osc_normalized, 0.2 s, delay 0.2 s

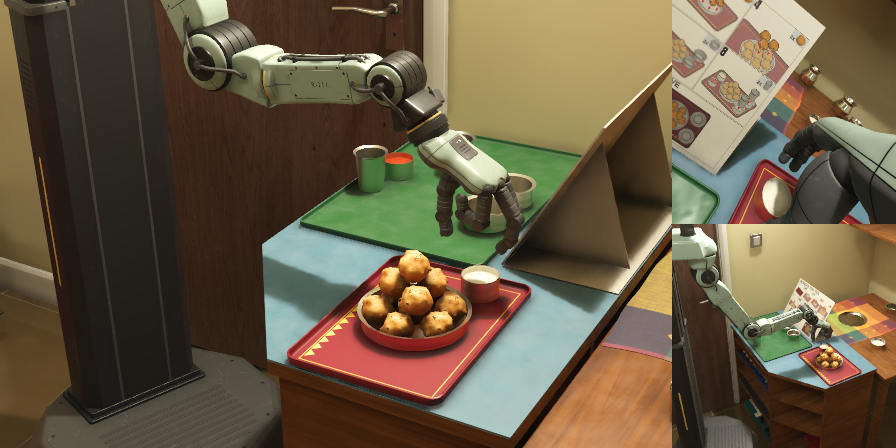R 709 214 97, 1 0 -100, 94 34 1, 78, tips 19 7 149, 31 104 150, 8 104 150, -14 50 75. Camera 1797 -844 861, -72 53 -44, 60 80 -3

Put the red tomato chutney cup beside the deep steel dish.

[-0.261, 0.117, 0.014, -0.012, 0.001, 0.070, -0.37, 0.000, 0.000, 0.000, 0.000, 0.000, 0.000, 0.000, 0.000, 0.000, 0.000, 0.000, 0.000]
